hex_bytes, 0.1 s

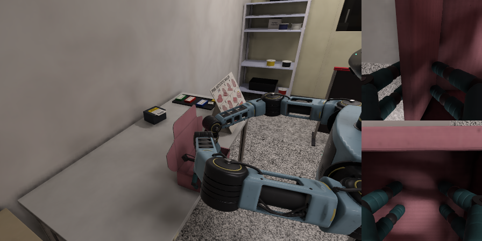R 114 664 764, 0 100 0, 89 0 -46, 45, tips 19 -33 130, 19 29 130, -19 33 131, -19 -32 130. L 62 641 616, 0 100 1, 46 0 89, 29, tips 19 20 127, 19 -25 130, -19 -25 129, -19 20 128. Base. Camera 1501, -2 48 88, 100 5 0

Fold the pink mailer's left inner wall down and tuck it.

7FC8017FF8008008008E3800800800800800800800800800800800800800800800800800800DC680080080080080D800800800800800800800800800800
